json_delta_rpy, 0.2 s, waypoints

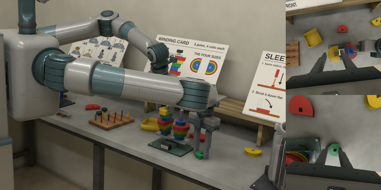R 628 -371 16, 0 0 -100, 7 -100 0, 41. L 572 -194 167, 28 8 -96, 26 -96 0, 59. Base. Camera -483 -1404 707, 58 76 -29, 80 -60 5

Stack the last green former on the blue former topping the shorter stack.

{"right": {"position": {"x": -0.1, "y": -0.1, "z": 20.0}, "rotation": {"roll": 0.4, "pitch": -0.3, "yaw": 0.5}, "grip": 0.24}, "left": {"position": {"x": -0.1, "y": 0.0, "z": 20.2}}, "base": {"forward": 0.3, "left": 0.6, "turn_left": 0.0}}
